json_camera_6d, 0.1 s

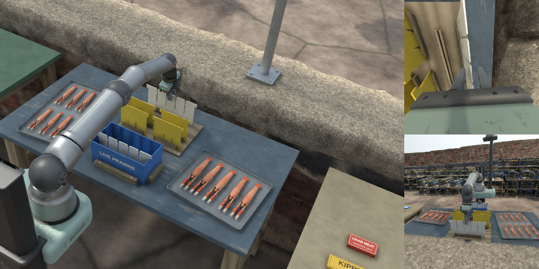R -142 -183 2070, 2 56 83, 47 -73 49, 28. Base. Camera 1401, 11 -74 -67
{"arm": {"position": [-0.142, -0.183, 2.070], "rotation": [-0.882, -0.379, 0.279, 0.470, -0.734, 0.490], "gripper": 0.028}, "base": [0.000, 0.000, 0.000]}

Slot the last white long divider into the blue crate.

{"arm": {"position": [-0.142, -0.180, 2.072], "rotation": [-0.882, -0.379, 0.279, 0.470, -0.733, 0.491], "gripper": 0.028}, "base": [0.000, 0.000, 0.000]}
